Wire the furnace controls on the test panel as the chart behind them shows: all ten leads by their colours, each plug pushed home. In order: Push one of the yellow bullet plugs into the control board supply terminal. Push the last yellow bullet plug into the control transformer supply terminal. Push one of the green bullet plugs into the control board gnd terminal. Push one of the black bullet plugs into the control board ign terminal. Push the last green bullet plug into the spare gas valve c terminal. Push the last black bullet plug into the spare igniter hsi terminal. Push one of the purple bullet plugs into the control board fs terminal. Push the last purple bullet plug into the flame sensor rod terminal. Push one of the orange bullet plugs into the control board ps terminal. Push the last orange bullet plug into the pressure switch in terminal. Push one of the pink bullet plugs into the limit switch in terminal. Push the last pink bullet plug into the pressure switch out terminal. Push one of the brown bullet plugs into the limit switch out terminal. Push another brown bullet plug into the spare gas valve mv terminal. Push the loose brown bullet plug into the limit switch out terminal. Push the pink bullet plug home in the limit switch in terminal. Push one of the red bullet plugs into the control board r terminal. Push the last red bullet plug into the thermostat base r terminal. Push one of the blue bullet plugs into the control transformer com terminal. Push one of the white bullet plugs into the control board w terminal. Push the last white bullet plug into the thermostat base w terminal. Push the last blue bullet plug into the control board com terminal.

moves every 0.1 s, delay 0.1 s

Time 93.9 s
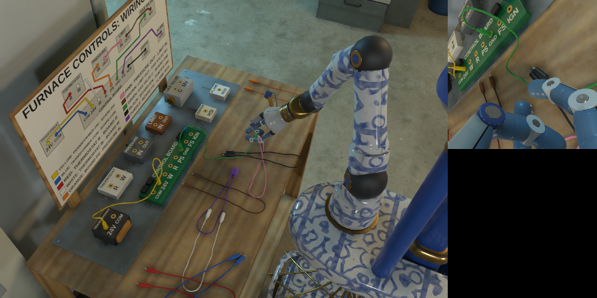C550 R522780499424564505564577496024t500528602i513507647m486508647e591666462

R500535499
R501526499
R500518500
R500509500
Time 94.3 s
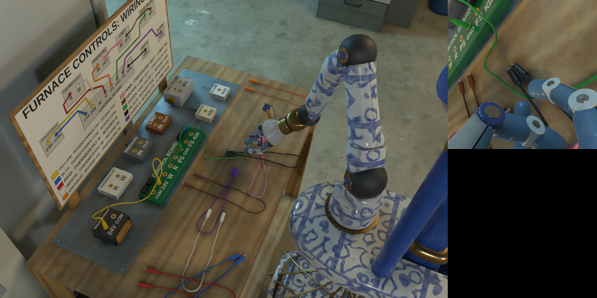C550 R522793499423564505564577496024t500528602i513507647m486508647e587675476

hold
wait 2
Ri498499500m502499500
hold
hold
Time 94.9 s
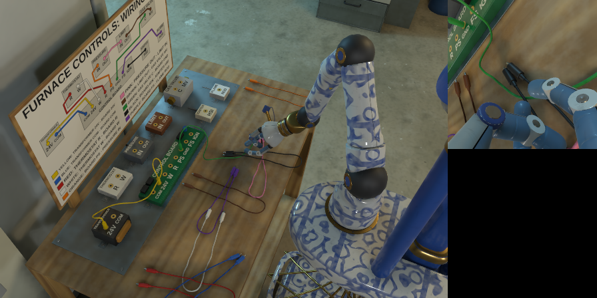C550 R522795499424564505564577496023t500528602i513507647m487508647e587677478

R500500500i499500500
hold
hold
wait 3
R491502497500501498500
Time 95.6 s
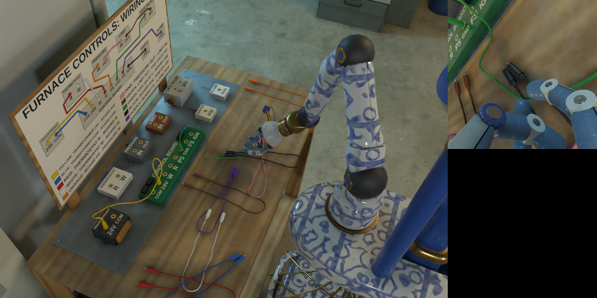C550 R522795499424564505564577496021t500528602i512507647m488507647e587677478

R483505493500503496500
R477510490499505493500
R477514490499505492500
R484514493500503495500
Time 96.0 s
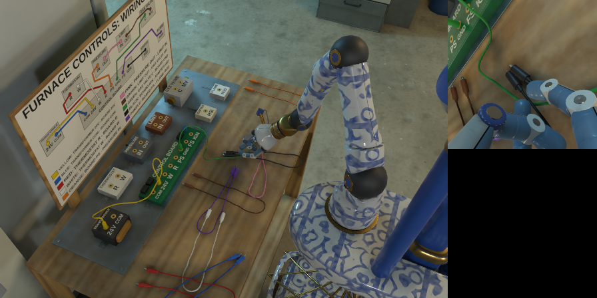C550 R516797496427568507568573493021t500528602i512507647m488507647e581677477

R492512496500502498500t500500499
R498507498500501499500
R499503500
Rt500500501i501503501
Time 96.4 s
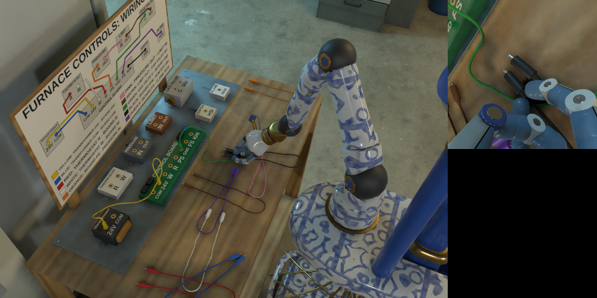C550 R512802494431572509571570490019t500528601i511505646m490504645e575679477

Ri501505501
Ri501505502m506499499
Ri493498498m515493489
Ri481491488m515494490
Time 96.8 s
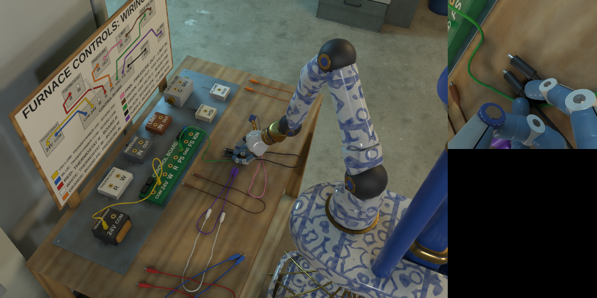C550 R512802494431572509571569490018t500528602i511505646m490503645e575679476

Rt500500499i482492488m514494489
Rt500500498m519494485
Ri485497491m520497486
hold
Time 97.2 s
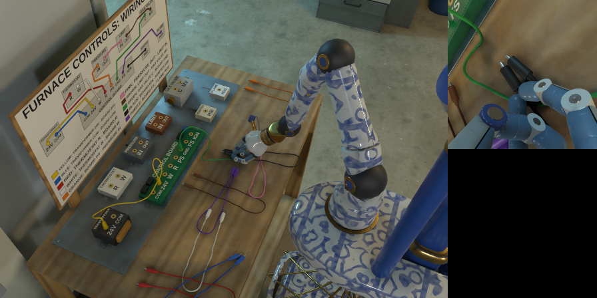C550 R511802494431572509571569490013t500528602i508500643m495497641e574679477

Rt500500501
hold
Rt500500502
hold
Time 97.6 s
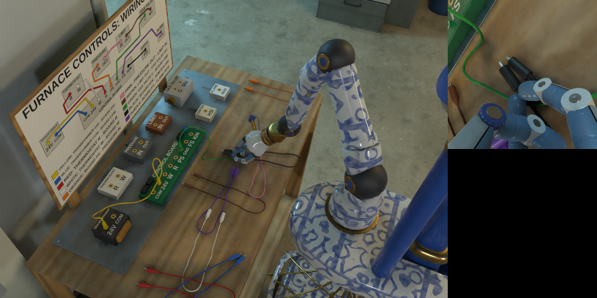C550 R511802494431572509571569490013t500528601i509499643m495497641e574679477

hold
hold
hold
hold
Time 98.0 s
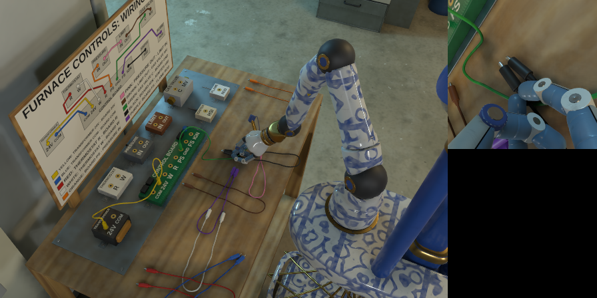C550 R511802494431572509571569490013t500528603i509499643m495497641e574679477

R499499499
hold
R500500500
hold
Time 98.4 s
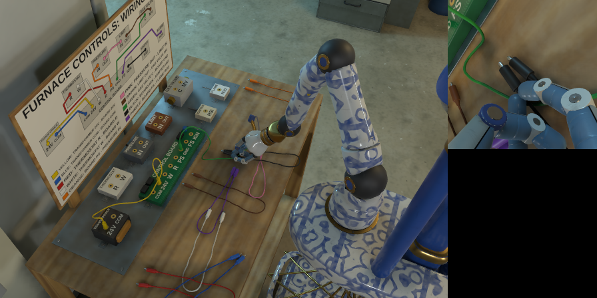C550 R511802494431572509571569490013t500528603i509499643m495497641e574679476

hold
hold
hold
hold
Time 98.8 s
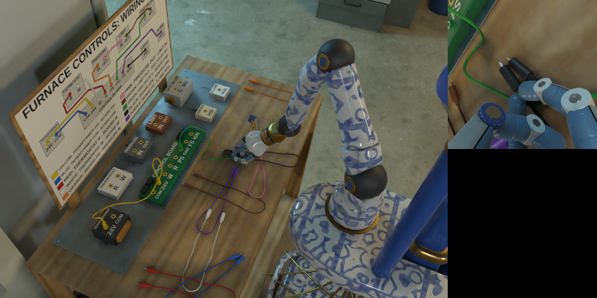C550 R511802494431572509571569490013t500528603i509499643m495497641e574679477

R499492500
R498483501
R495475502502501499500
R490470504503503499500
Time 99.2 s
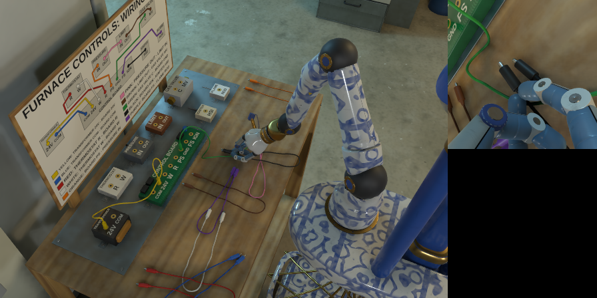C550 R511799494431572509571569490013t500528603i509499643m495497641e576677474

R485471506503503498500
R484476508503503498500
R489485506
hold
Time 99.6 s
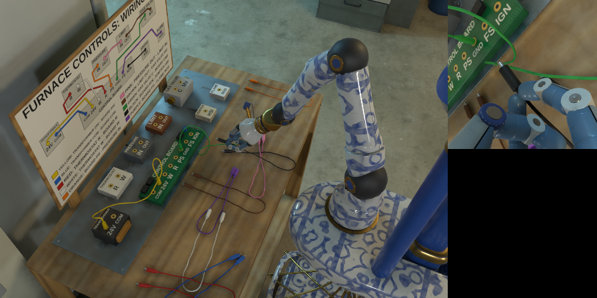C550 R506787497434573515573568490013t500528603i509499643m495497641e578670464

hold
hold
R500500500
hold
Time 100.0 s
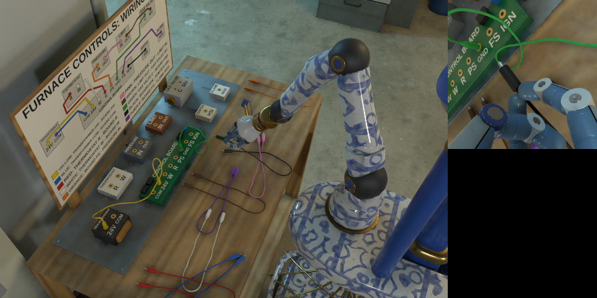C550 R505786497434573516573568490013t500528603i509499643m495497641e578669464

Rt500500498i484496489m514498489
Rt500500499i483496488m516497488
hold
Rt500500501i484497490
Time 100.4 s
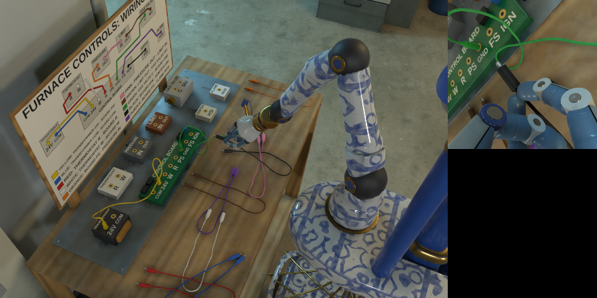C550 R505786497434573516573568490013t500528601i508498642m494496640e578669464

Rm516499489
Ri484498491
hold
hold
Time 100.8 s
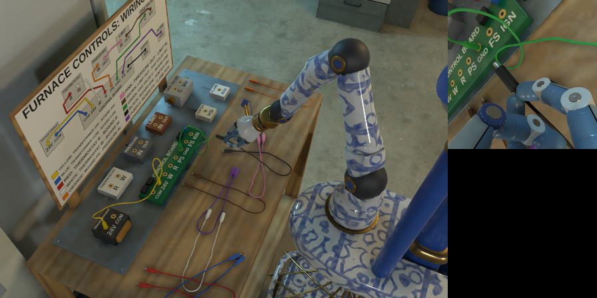C550 R505786497434573516573568490014t500528602i508498642m494496640e578669464

hold
hold
R497492500502496495500e509497499
R494485501504492490500
R495486502505492489500
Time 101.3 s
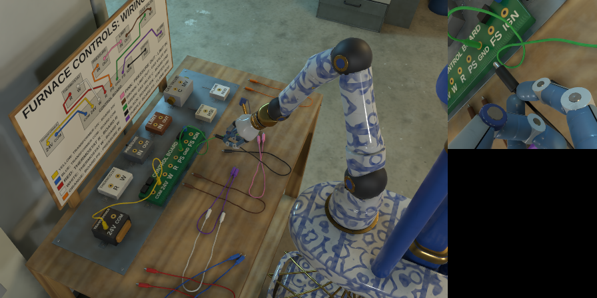C550 R504784497437576515576564494014t500528602i508498642m494496640e580669464

R496491504506493492500e507499500
R497494504505493493500e490496487
R497495501504492492500e480494478
R498495500504492492500
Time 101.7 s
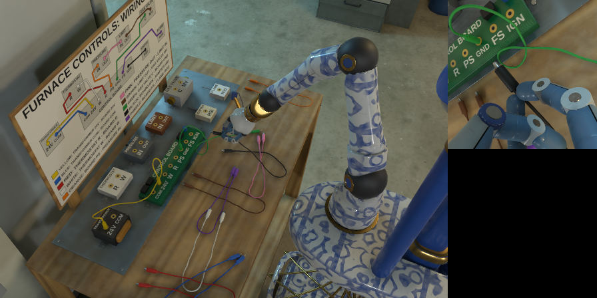C550 R502780499445582515584554508014t500528602i508498642m494496640e583667462

R497494501506490491500
R494489503510481487500
R491486505514472483500
R489485506517466484500
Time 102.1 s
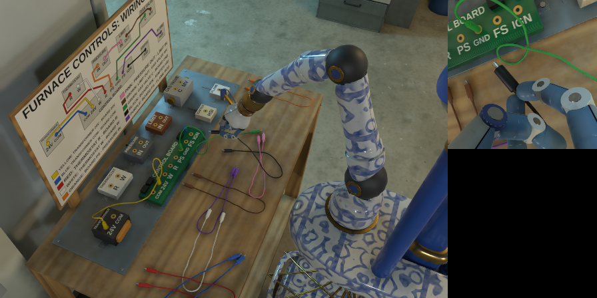C550 R500777499455589513586538533014t500528602i508498642m494496640e574666453

R487486507518463487500
R486487508517463490500
R484490508517463492500
R483492508518462493500
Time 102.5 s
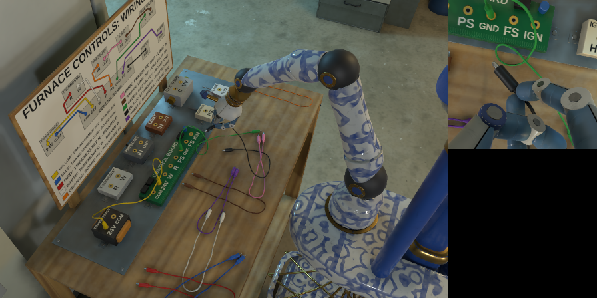C550 R495771502464592516559509580014t500528602i508498642m494496640e569667450

R482494509518462493500
R481497509518463492500
R481500509518463492500
R482502508518463493500
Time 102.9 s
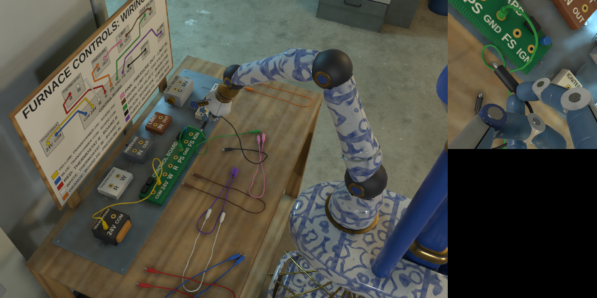C550 R487769506465591521506480598013t500528602i508498642m495496640e566669453

R483503508519464494500
R484505508521467496500
R485507507524470498500
R488510506526473501500
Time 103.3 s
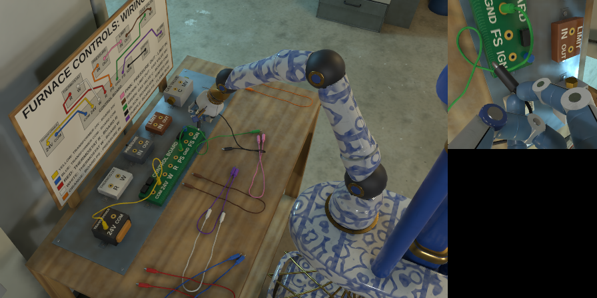C550 R479770510460587528457455578014t500528602i508498642m495496640e563672456

R490511505526478504500
R492511504525483507500
R493511502522488507500
R493513503518492506500
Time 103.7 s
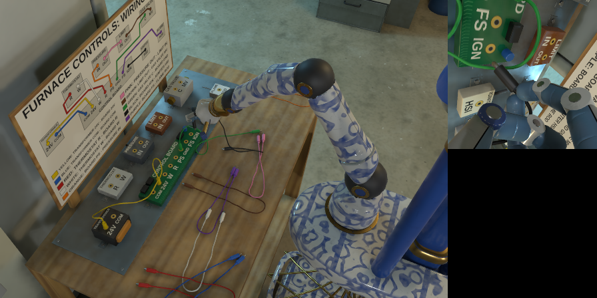C550 R474775512444571543441430540013t500528602i508498642m495496640e556673450

R493515505514495505500
R495515506508499504500
R497512504
R499507502
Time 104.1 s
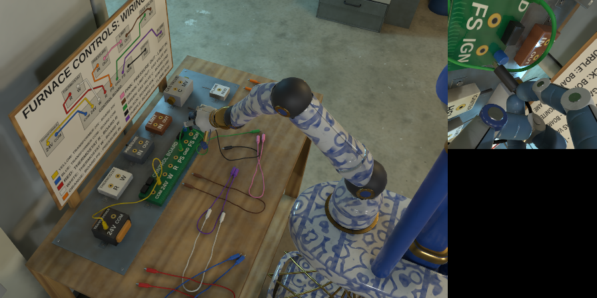C550 R471781514437560550444421524013t500528602i508498642m495496640e543681441

R500502500501500500500
R500500500
R500500500500500500500
hold
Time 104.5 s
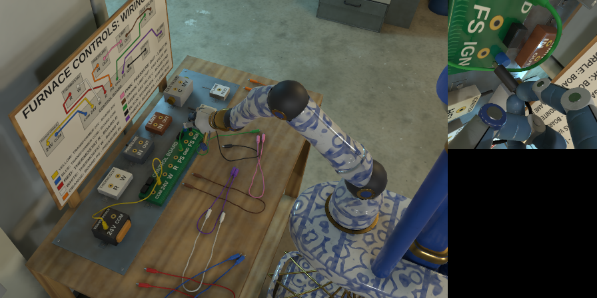C550 R471782515437559550444421523013t500528602i508498642m495496640e541683441

hold
R500502500
R500506501
R500508502
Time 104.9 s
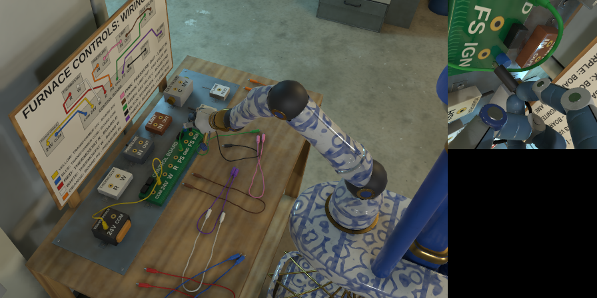C550 R471783515437559550444421524013t500528602i508498642m494496640e541683441

R500508502
R501508501
R501508501
R500506502
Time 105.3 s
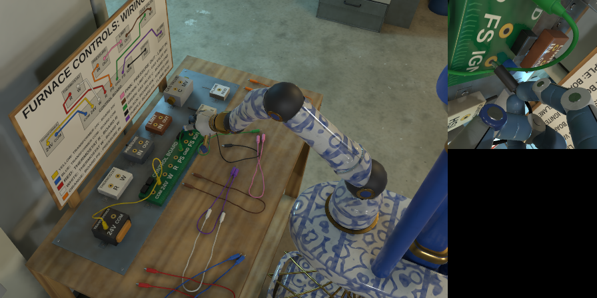C550 R471787515437560550444421524013t500528602i508498642m494496640e539685442

R498503503
R498501504
R498502505
R499502503
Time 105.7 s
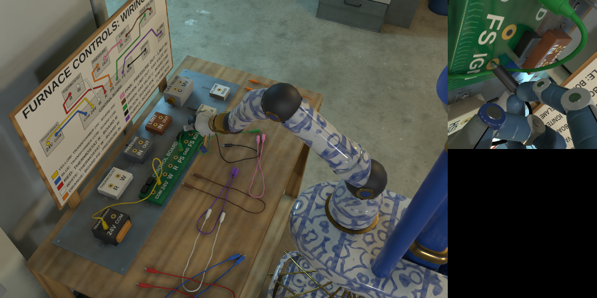C550 R471788517437559550444421524013t500528602i508498642m495496640e537687443

R501502499
R502502497
R501502497
R501502498e497502496
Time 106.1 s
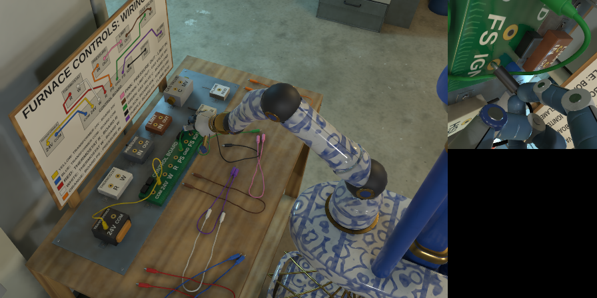C550 R471788516437559550444420524012t500528602i507499642m494497640e537687443

hold
hold
hold
R501495498
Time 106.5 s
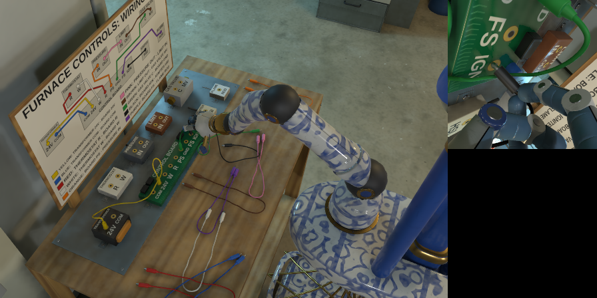C550 R471789516437559550444420524012t500528602i507500642m494498640e537687442

R502489497
R501485497
R501486497
hold
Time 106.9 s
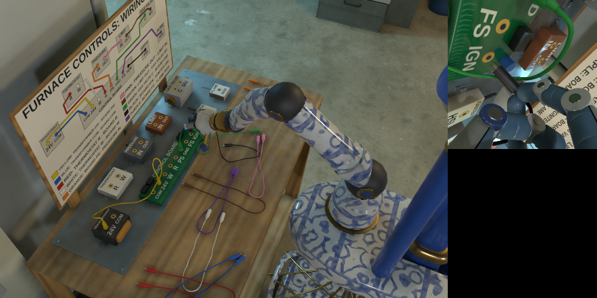C550 R471784515437559550444421524013t500528602i507499642m494497640e539684441

R500497499
hold
hold
R499507502500500499500
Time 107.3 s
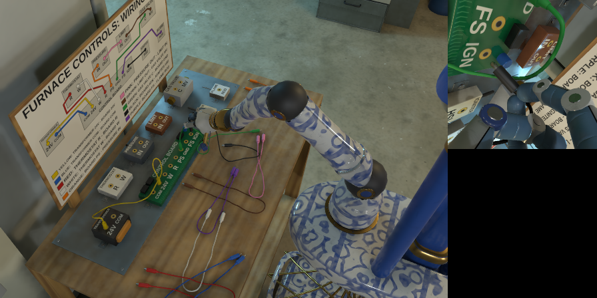C550 R471783515437559550444421524013t500528602i507499642m494497640e540683440

R497513504501500499500
R498513503
R499509501
R500505502
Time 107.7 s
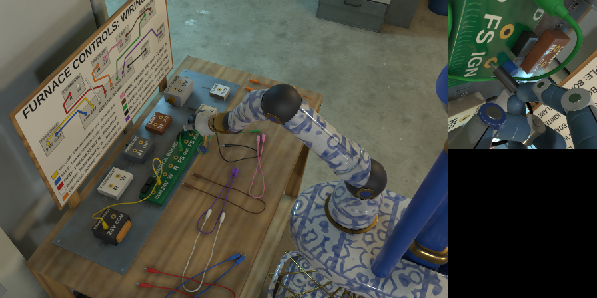C550 R471787516438560551443421523013t500528602i507499642m494497640e537686441

R499503503
R498501504
R499501504
R500502502
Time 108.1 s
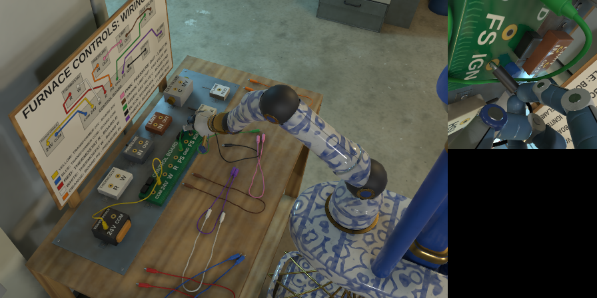C550 R470789517438560551443421523013t500528602i507499642m494496640e536688442

R501502499
R501502497
R501502497
hold
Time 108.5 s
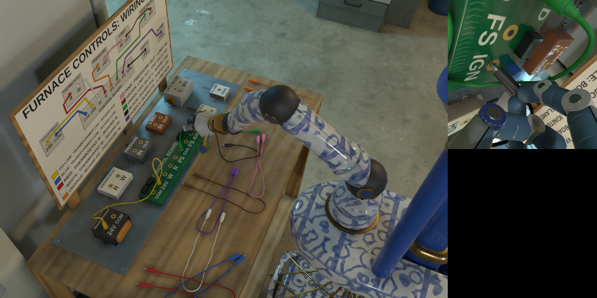C550 R470789517438559551443421523012t500528602i507500642m494498640e536688442

hold
hold
R503503498
R505503497
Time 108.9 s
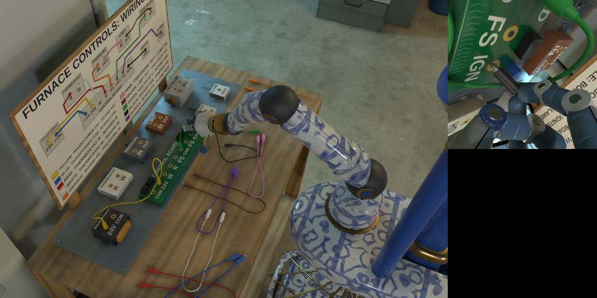C550 R470789517438559551444421523012t500528602i507500642m494498640e536688442

R505505496
R504507497t500500498
R503509498t500500499i486493490m517494488
R503512499i486491490m517492487
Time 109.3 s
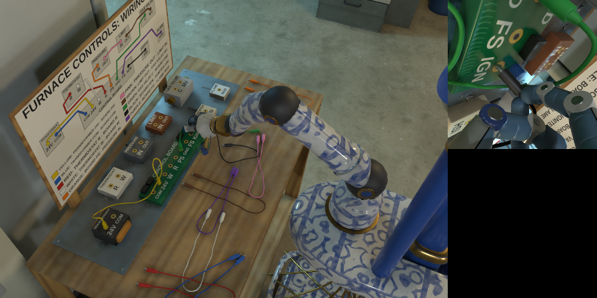C550 R472789516437559551444420523013t500528601i506504643m493502641e536688441

R504513497t500500501
R505512494i487489490m518492487
R503510496t500500501
R500508500
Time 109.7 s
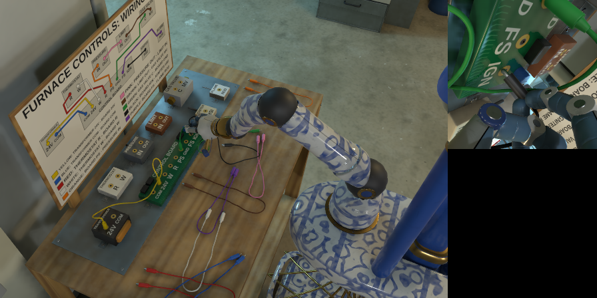C550 R473791515437558551445420522018t500529602i503511643m491504643e535689441

R499504501
R499500500
R499497499
R499496500
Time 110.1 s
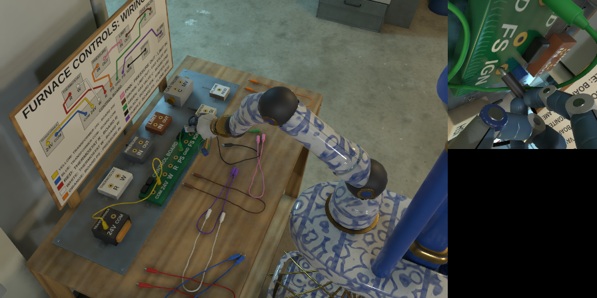C550 R472790516437559551444420523014t500529602i504507642m492500642e535689441

hold
R500498500
Ri488495492m517502490
Ri488495493
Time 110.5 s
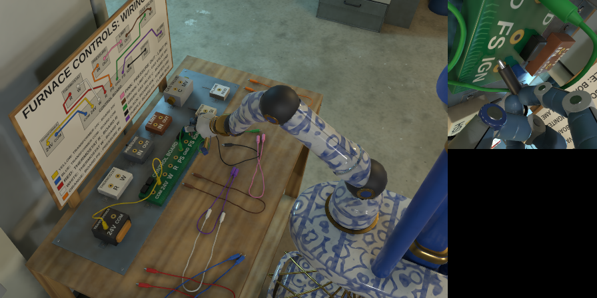C550 R472789515438559551443421523013t500529602i505501641m493494640e536688441

hold
R499503500
R498507500i489494493m516503491
R499508499
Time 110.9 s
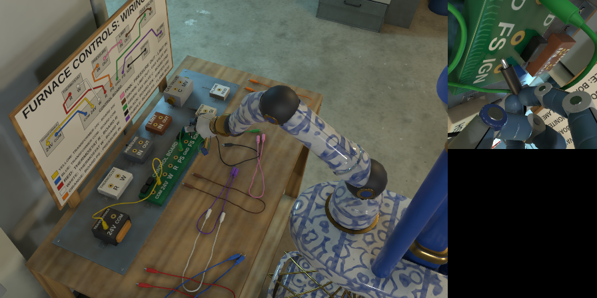C550 R472790516438560551443421523012t500528602i504502641m494494640e536688442

R501508499
R501506500
R500503502
R499501503
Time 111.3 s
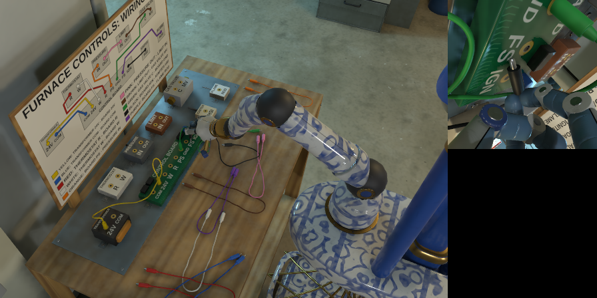C550 R472793515438560551443421523012t500529602i503503641m494494640e534690442

hold
hold
R500499499
R500495498
